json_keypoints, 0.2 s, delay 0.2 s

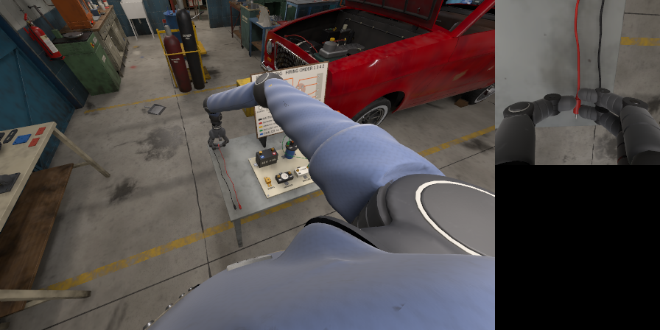R 980 -209 847, 1 6 -100, 13 99 6, 2, tips 0 -13 159, 15 10 160, -15 13 160. Base. Camera 130 -37 1721, 55 -26 -79, -43 -90 0
{"arm": {"points": [978.9, -216.5, 966.6, 978.2, -220.4, 846.1, 981.1, -198.5, 847.4], "thumb": [0.0, -13.4, 158.9], "index": [15.2, 9.7, 160.3], "middle": [-15.2, 12.8, 160.0]}, "base": [0.0, 0.0, 0.000]}

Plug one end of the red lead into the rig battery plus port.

{"arm": {"points": [960.2, -259.1, 1022.4, 952.1, -252.5, 902.5, 963.6, -235.5, 904.4], "thumb": [0.0, -4.4, 153.9], "index": [15.2, 1.7, 156.3], "middle": [-15.2, 4.8, 157.0]}, "base": [0.0, 0.1, 0.001]}
